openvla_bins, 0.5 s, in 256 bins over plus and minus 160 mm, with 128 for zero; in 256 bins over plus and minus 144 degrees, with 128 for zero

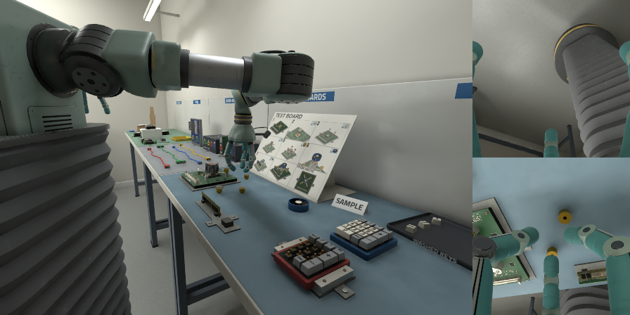R 15 32 802, -5 97 24, -28 21 -94, 32, tips 0 -24 146, 21 12 147, -21 12 147. L -554 -171 844, 1 98 22, 100 0 -1, 142, tips 0 82 147, 71 -41 147, -71 -41 147. Base. Camera 300, -1 -97 -22

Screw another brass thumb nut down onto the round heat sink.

130 140 128 127 121 125 57 128 128 128 128 128 128 128 128 128 128 128 128 128 128 128 255 128 128 128 128 128 128 128 128 128 128 128 128
